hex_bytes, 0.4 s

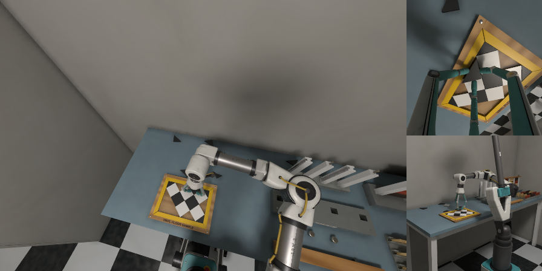R -52 823 197, -10 99 -3, -23 -5 -97, 30, tips 0 -21 199, 18 11 199, -19 10 199. Base. Camera 861, 0 83 55, 100 0 0

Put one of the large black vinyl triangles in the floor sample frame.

7FE7EB8567ED97B7F0EA38008008008008008008008008008008067FF
